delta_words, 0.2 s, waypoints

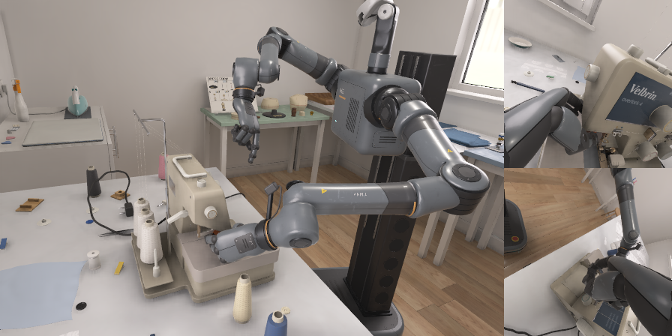R -25 312 911, -42 91 6, 53 30 -80, 0, tips 35 77 95, 30 110 121, 6 40 65, -13 38 60. L -53 449 645, -39 50 77, 82 -19 54, 7, tips 16 -29 123, 25 -60 124, 6 -44 64, -13 -42 57. Base. Camera 1312, 2 38 92, 100 -6 0

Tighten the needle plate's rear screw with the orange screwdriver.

R right 0t500500500i500499500m500500500r500500500 L down 1 tipaway 0 close 7t503485496i499513495m500500500r500501500 B500500500
